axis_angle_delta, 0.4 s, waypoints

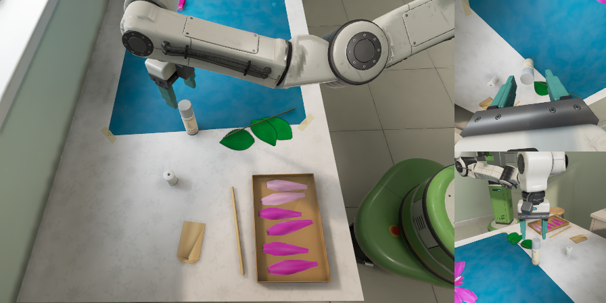R 734 520 149, 0 0 -100, 21 -98 0, 60. Camera 337 729 651, 36 -30 -88, -71 -70 -5

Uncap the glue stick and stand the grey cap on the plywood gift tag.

position: -1.1 0.6 -5.3; rotation: -0.60 0.57 0.56 0.1; gripper: 5.2
